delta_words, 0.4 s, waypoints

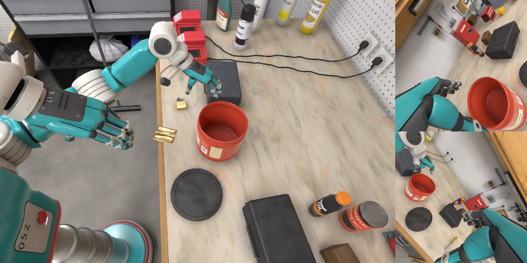R -122 260 152, 0 100 0, 99 0 12, 63, tips 10 -8 81, 14 69 82, 3 70 83, -8 70 80, -19 69 68. L 31 427 380, 10 99 -2, -98 11 18, 63, tips 10 8 81, 14 -69 82, 3 -70 83, -8 -70 80, -19 -69 68. Camera 714, 4 85 52, 100 -4 0

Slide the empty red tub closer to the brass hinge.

R right 1 down 96 tipaway 0 L down 96 tipaway 0
